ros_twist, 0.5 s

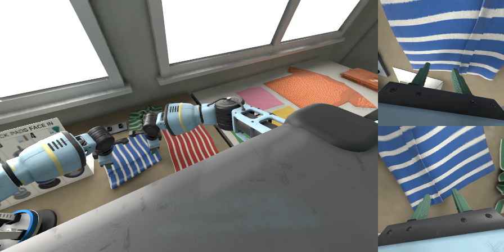R 493 5 836, 13 22 -97, 99 -2 13, 53. L 501 217 839, 13 29 -95, -99 3 -13, 54. Base. Head -25 50. Camera 89 -32 1433, 58 -27 -77, -42 -91 0

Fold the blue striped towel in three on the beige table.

right_twist: {linear: {x: -0.076, y: -0.006, z: 0.040}, angular: {x: -0.29, y: 0.13, z: 0.25}}
right_gripper: {position: 0.034}
left_twist: {linear: {x: -0.093, y: -0.011, z: 0.034}, angular: {x: -0.15, y: 0.07, z: 0.18}}
left_gripper: {position: 0.040}
cmd_vel: {linear: {x: 0.000, y: 0.000}, angular: {z: 0.000}}
head: {pan: 0.00, tilt: 0.00}
